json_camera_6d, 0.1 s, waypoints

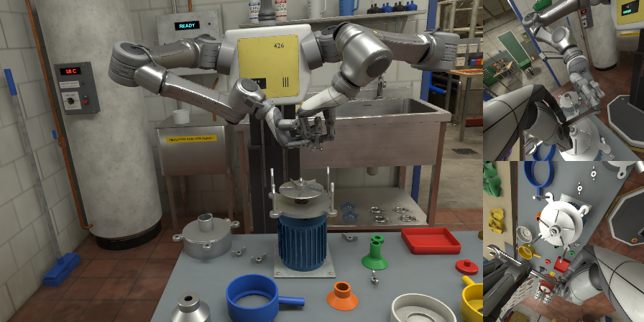R 202 -70 955, 94 5 -35, 7 94 32, 0, tips 18 44 134, 18 57 134, 7 47 71, -11 45 62. L 187 -50 881, 11 87 48, 96 2 -27, 0, tips 18 -38 123, 19 -61 123, 7 -49 67, -11 -46 60. Base. Camera 602, -7 -94 -32
{"right": {"position": [0.202, -0.070, 0.955], "rotation": [-0.343, 0.328, -0.880, 0.070, 0.943, 0.324], "gripper": 0.000, "thumb": [0.018, 0.044, 0.134], "index": [0.018, 0.057, 0.134], "middle": [0.007, 0.047, 0.071], "ring": [-0.011, 0.045, 0.062]}, "left": {"position": [0.187, -0.050, 0.881], "rotation": [0.248, -0.495, 0.832, 0.962, 0.024, -0.273], "gripper": 0.000, "thumb": [0.018, -0.038, 0.123], "index": [0.019, -0.061, 0.123], "middle": [0.007, -0.049, 0.067], "ring": [-0.011, -0.046, 0.060]}, "base": [0.000, 0.000, 0.000]}

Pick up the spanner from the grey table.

{"right": {"position": [0.202, -0.071, 0.954], "rotation": [-0.355, 0.331, -0.875, 0.070, 0.942, 0.328], "gripper": 0.000, "thumb": [0.019, 0.059, 0.128], "index": [0.020, 0.045, 0.130], "middle": [0.007, 0.048, 0.068], "ring": [-0.011, 0.045, 0.061]}, "left": {"position": [0.187, -0.050, 0.881], "rotation": [0.252, -0.494, 0.832, 0.961, 0.026, -0.276], "gripper": 0.002, "thumb": [0.018, -0.038, 0.123], "index": [0.019, -0.064, 0.123], "middle": [0.007, -0.049, 0.068], "ring": [-0.011, -0.046, 0.060]}, "base": [0.000, 0.000, 0.000]}
